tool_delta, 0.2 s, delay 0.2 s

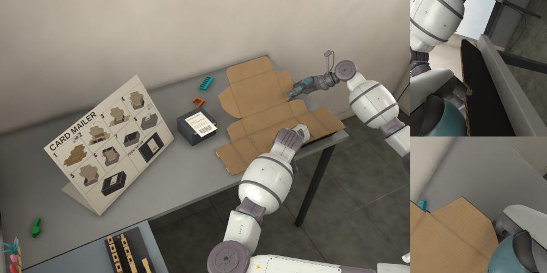R 342 1003 1122, -87 18 -45, -17 76 63, 46, tips 21 25 153, 30 91 155, 6 92 155. L 319 1058 927, -27 77 58, -86 8 -50, 66, tips 19 -15 153, 30 -101 155, 5 -101 154. Base. Camera 1081, 0 75 66, 100 0 0

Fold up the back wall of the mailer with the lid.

R490480494510483460475t502518497i500487498m500494498 L505501506500501500501t510501501i502499500m500500500 B500500500
